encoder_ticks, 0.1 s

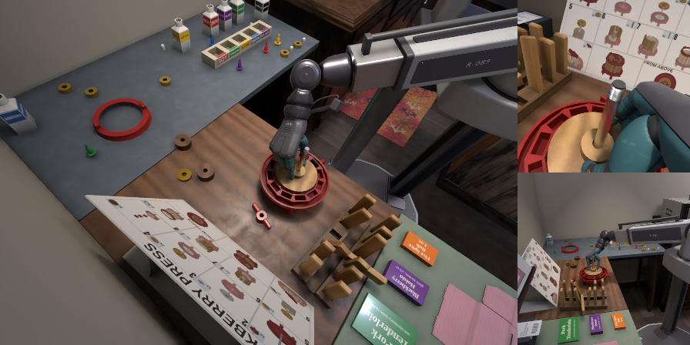R joints 68 75 78 45 -71 -53, 389 -440 95, 13 41 -90, 94 -33 -1, 20, tips 15 17 122, 15 72 123, 7 33 71, -7 29 65, -17 31 57. Torso joints 717. Base. Camera 775 -471 641, -53 -9 -85, -33 94 10
2818,2899,78,2561,1239,1441,20,15,17,122,15,72,123,7,33,71,-7,29,65,-17,31,57,717,0,0,2048

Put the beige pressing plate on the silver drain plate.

2825,2913,80,2558,1240,1463,36,15,6,122,15,84,123,7,35,82,-8,31,74,-17,31,65,717,0,0,2048
